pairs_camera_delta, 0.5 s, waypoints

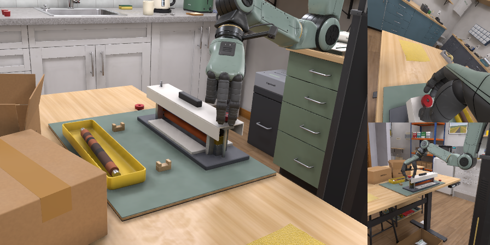R 99 -21 883, -6 93 36, -20 34 -92, 37, tips 19 28 149, 31 84 150, 8 84 150, -14 49 79. Base. Camera 421, 5 -93 -36

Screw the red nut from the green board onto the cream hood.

position x=+0 y=+0 z=+1 rotation rx=+2.8 ry=-42.4 rz=-16.7 grip=-12 thumb thumb_x=+0 thumb_y=+6 thumb_z=+0 index index_x=+0 index_y=-6 index_z=+0 middle middle_x=+0 middle_y=-5 middle_z=+0 ring ring_x=+0 ring_y=+0 ring_z=-1 | base forward=+0 left=+0 turn_left=+0.0
